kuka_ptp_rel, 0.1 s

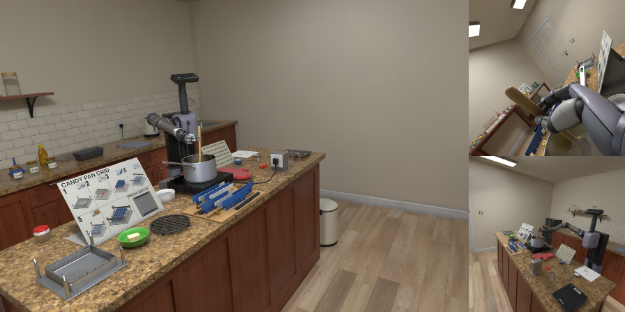R joints 122 44 39 79 0 31 34, 734 -271 296, 87 50 -5, 49 -87 -3, 10, tips 10 24 104, 21 45 105, 7 48 105, -9 37 46. Torso joints 826. Base. Camera 2353 -1129 657, -80 54 -26, 58 81 -8

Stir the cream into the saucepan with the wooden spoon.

PTP_REL {A1 -1.93, A2 0.05, A3 1.30, A4 -4.12, A5 -2.16, A6 -3.14, A7 1.51}
GRIP(0.0)
SET_index({index_x -0.9, index_y -1.8, index_z -0.9})
